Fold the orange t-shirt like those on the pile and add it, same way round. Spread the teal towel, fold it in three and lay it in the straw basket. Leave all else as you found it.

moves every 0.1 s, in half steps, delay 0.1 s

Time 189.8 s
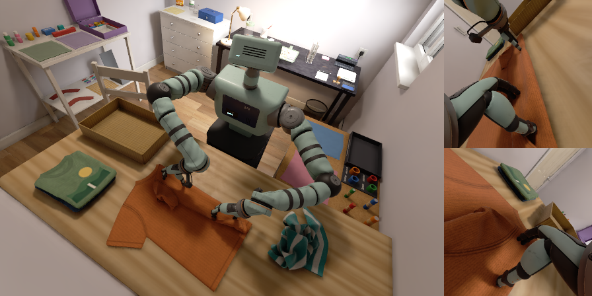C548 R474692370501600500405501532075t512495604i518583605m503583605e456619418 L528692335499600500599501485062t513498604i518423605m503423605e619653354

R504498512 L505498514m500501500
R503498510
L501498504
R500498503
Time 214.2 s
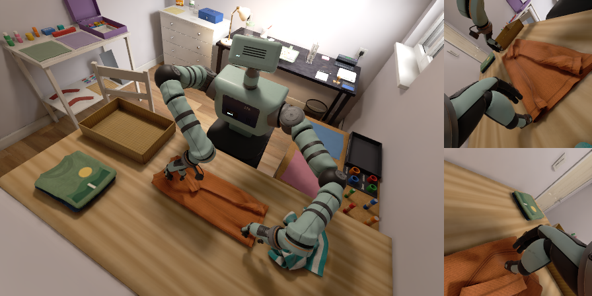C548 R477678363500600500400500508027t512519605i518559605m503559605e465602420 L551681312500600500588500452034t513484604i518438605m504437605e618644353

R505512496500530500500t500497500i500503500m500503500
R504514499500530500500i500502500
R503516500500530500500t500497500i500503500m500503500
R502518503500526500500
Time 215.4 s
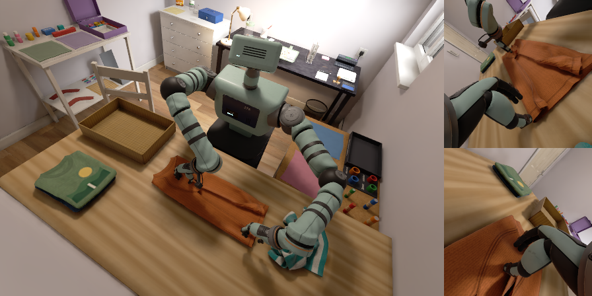C548 R485687369500600500408500540036t512515605i518564605m503564605e470609414 L551681312500600500588500452034t513484604i518438605m504437605e618644353

R521494527
R516492523
R512492519
R508494514
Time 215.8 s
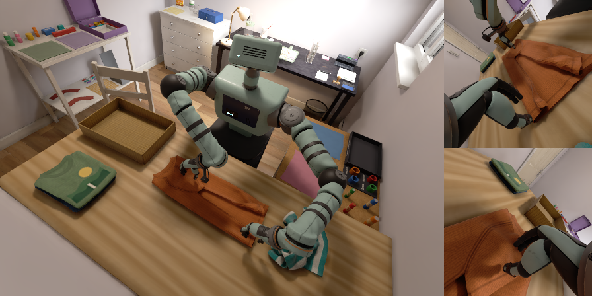C548 R490686374500600500408500540036t512515605i518564605m503564605e470608415 L551681312500600500588500452034t513484604i518438605m504437605e618644353

R505496509
hold
hold
hold
R502492503500494500500
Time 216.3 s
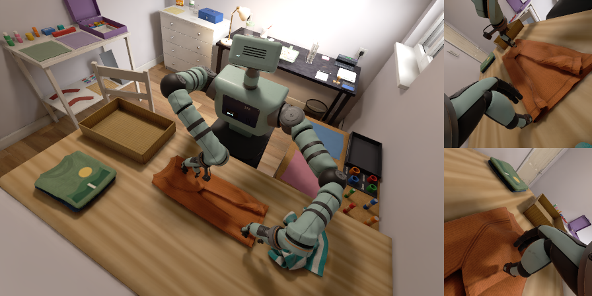C548 R491686375500600500408500540036t512515605i518564605m503564605e470607415 L551681312500600500588500452034t513484604i518438605m504437605e618644353

R508484504500486500500 Li500499500
R512476503500476500500 L498498504
R517472502500470500500e502486506 Lt500501500
R518470501500468500500e502482509 L497500502
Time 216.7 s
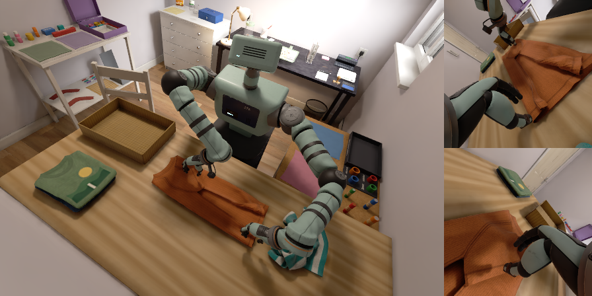C548 R493682375500600500404500527036t512515605i518564605m503564605e471604416 L551681312500600500588500452034t513484604i518437605m504437605e618644353

R518472501500468500500
R520476500500468500500 L497498502
R523480500499468498500
R523484500499468498500 L498498504
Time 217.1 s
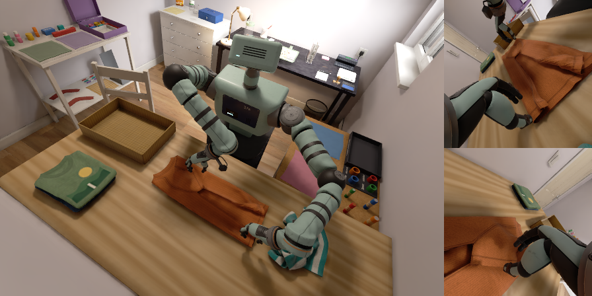C548 R498677375500600500400500499036t512515605i518564605m503564605e472599419 L550682312500600500588500452035t513484604i518437605m504437605e617644353

R522488498500468500500 L498498504m500499500
R523490497500468500500 L498498504
R526492498500468500500 L497498502
R528494496500468500500
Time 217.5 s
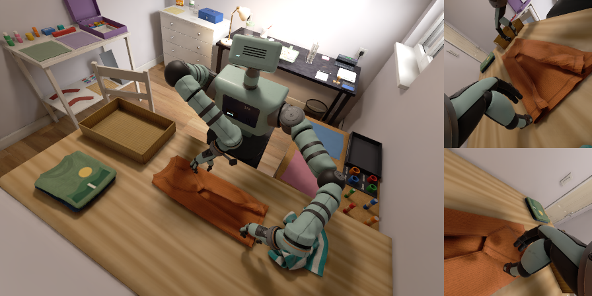C548 R504675374500600500403500474036t512515605i518564605m503564605e474596420 L550682312500600500588500452035t513484604i518437605m504436605e617645353

R529494495499468498500t500499500 L500498503t500501500i500499500
R529494495499468498500 L498500504
R529494495500470500500
R531494494500468500500
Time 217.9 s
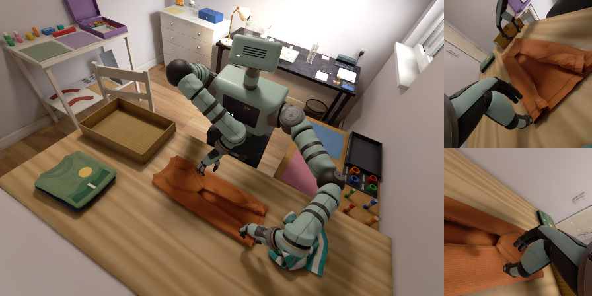C548 R510674372500600500411500454037t512515605i518564605m503564605e475596420 L550683312500600500588500452036t512485604i518436605m504436605e617645353

R534494494499468498500 L497498502
R534494494499468498500
R532494493498468501500i500501500 L498498504
R534494491500468500500 L498498504
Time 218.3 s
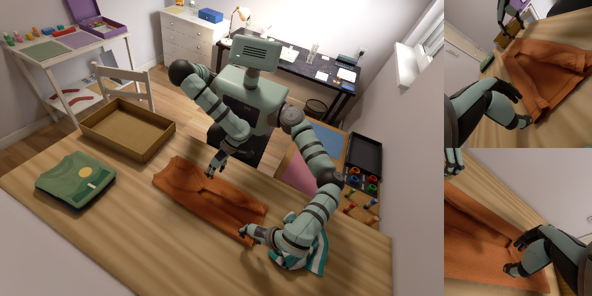C548 R517674370500600500426500433037t512514605i518564605m503564605e477595420 L549683312500600500588500452036t512485604i518436605m504436605e616645353

R535494490499468498500 Li500499500m500499500
R535496490499468498500 L498498504
R534496491500468500500 L497498502
R533496490500468500500 L497498502
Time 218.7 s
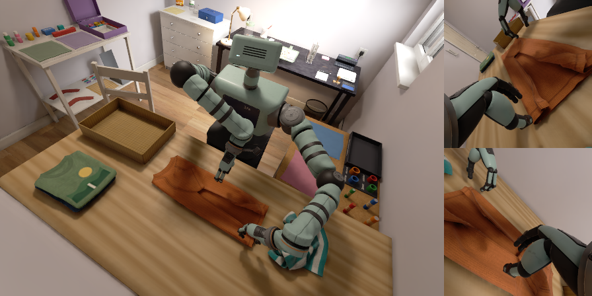C548 R525673367500600500444500417037t512514605i518565605m503564605e479596419 L549683312500600500588500452037t512485604i518436605m504435605e616645353

R534496489499468498500m500501500 L498498504t500501500
R534496489499468498500 L498498504
R534496491499468498500 L498498504
R534496491499468498500 L498498504
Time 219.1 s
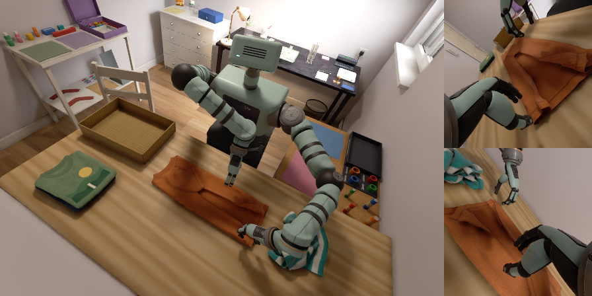C548 R534673364500600500470500405038t512514605i518565605m503565605e480598417 L549684312500600500588500452038t512486604i518435605m504435605e616646353

R534496489499468498500e499522488 L497498502
R531498488500468500500e496524488 L497498502
R531500488500468500500t501499500 L498500504
R534502489499468498500 L498500504
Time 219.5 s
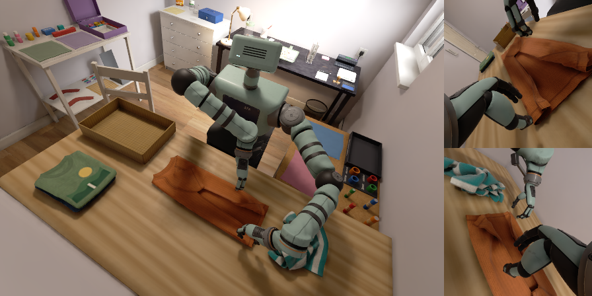C548 R541673361500600500491500400038t512514605i518565605m503565605e480601416 L548684312500600500588500452038t512486604i518435605m504435605e616646352

R533506490499468498500 L498498504t500501500i500499500m500499500
R531506488499468498500 L498498504
R533510487499468498500i500501500 L495500504
R533512487500468500500
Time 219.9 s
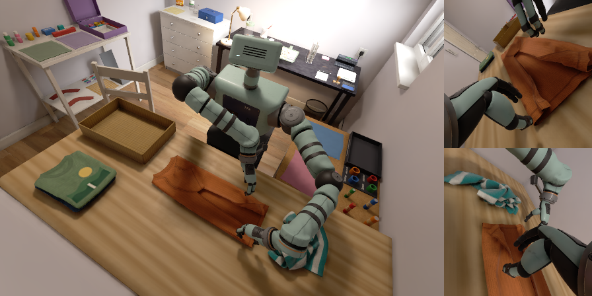C548 R549675358500600500516500401039t513514605i518565605m503565605e481606413 L548685312500600500588500452039t512486604i518435605m504435605e616646352

R533514487500468500500 L498498504
R536516487499468498500 L498500504
R535518486499468498500t500499500m500501500 L498500504
R535518486499470498500 L498500504
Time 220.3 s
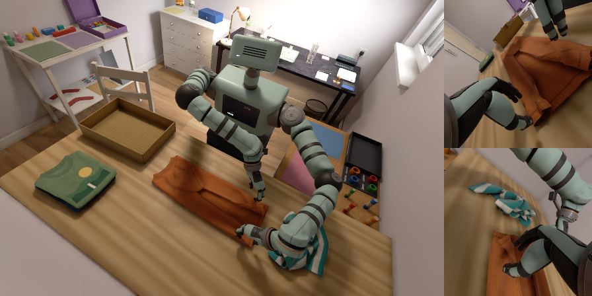C548 R556679354500600500540500409039t513514605i518566605m503565605e483613410 L547686312500600500588500452040t512487604i518435605m504434605e615647352

R533518487499470498500 L497500502
R529516488499472498500 L497500502
R525514490499474498500
R519510492498480501500 L498498504
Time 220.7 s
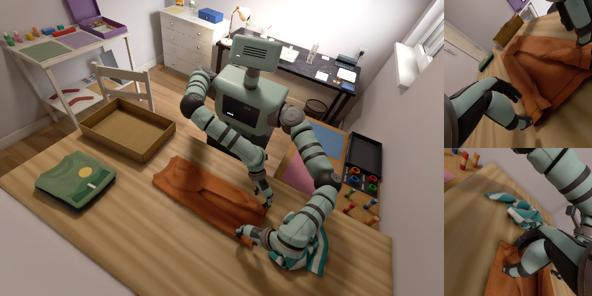C548 R564684350501600500562500421040t513513605i518566605m503566605e489623407 L547686312500600500588500452040t512487604i518435605m504434605e615647352

R514506495498488501500
R506502501499494498500
hold
hold
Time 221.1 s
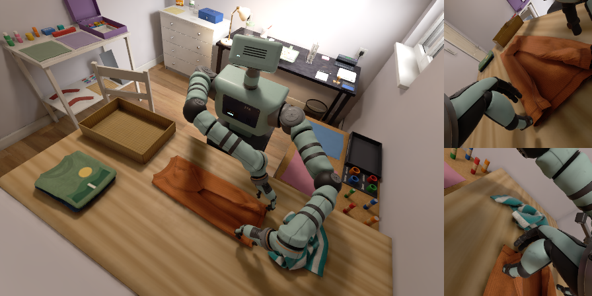C548 R566685349501600500567499425040t513513605i518566605m503566605e490625407 L547686312500600500588500452040t512487604i518435605m504434605e615647352

R500496503
R500498503 L498498504
R500502503 L499500506
R498506504 L499504506
R498510504 L498508504
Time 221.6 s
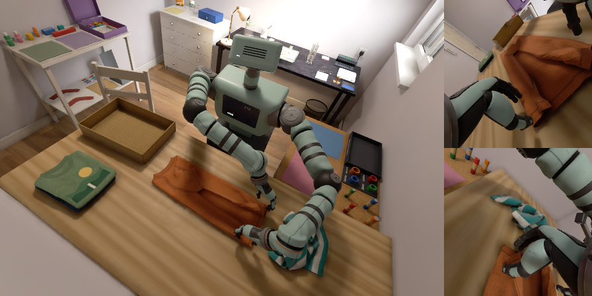C548 R566686349501600500566499425040t513513605i518566605m503566605e490625407 L547687312500600500588500452040t512487604i518435605m504434605e615647352

R496514505 L495512504
R496516505 L496514505
R498516504 L496514505
R498514504 L496510505
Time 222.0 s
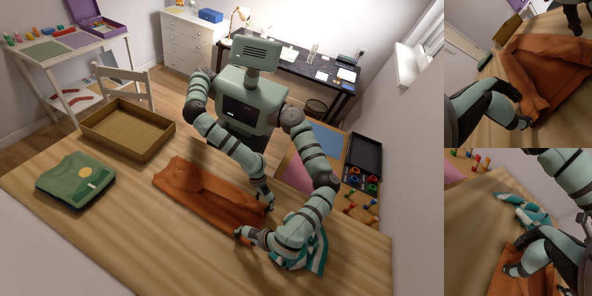C548 R566690349501600500566499425040t513513605i518566605m503566605e490628406 L546691313500600500588500452040t512487604i518435605m504434605e614650353

R498510504 L498508504
R498508504 L498506504
R498506504 L498504504
L498504504i500499500
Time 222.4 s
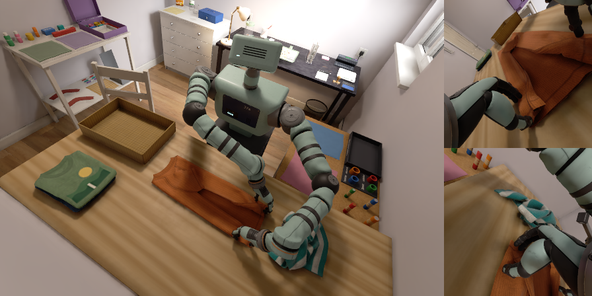C548 R566692349501600499566499425040t513513605i518566605m503566605e490629406 L546692313500600500588500452039t512487604i518435605m504435605e614651353

Rm500499500 Lt501501500
L500504503502500499500
Li500498501
Lm500499500
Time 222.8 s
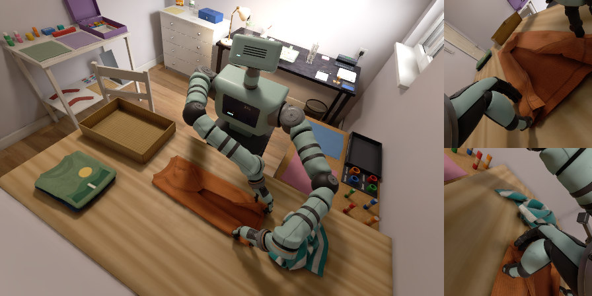C548 R566693349501600499566499425040t513513605i518566605m503566605e490629406 L546693313500600500588500452040t512487604i518436605m504435605e614651353

Rt500501500i500498500m500498500 Lt501500500i500499500m499500500
R498502504t500507499i500496500 Lt501494500i500503500m500502500
R496502505t501514498i500491499m500496499 L498504504t501488499i500507499m500504499
R495500506t501521496i500487498m500493499 L495504504t502481497i500511498m500506499
Rt501518495i500487497m500493498 L495504504t502480495i500513497m500507498
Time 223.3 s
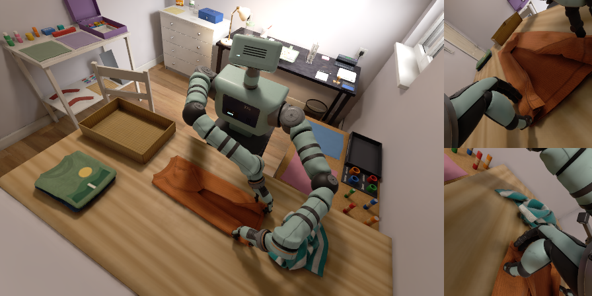C548 R565693350501600499566499425028t513521604i518561605m503564604e489629406 L545693313500600500588500452030t513481604i517439605m503437605e613651352

R496500505t501513496i500490498m500493499 Li500511498m500507499
R498500507t500504499i500495499m500495500 L498502504t500493498
R498498507t500498502i500500501m500497501 Lt500500501i500503501
R496498505t500497502 L498500504t499502502m500501501
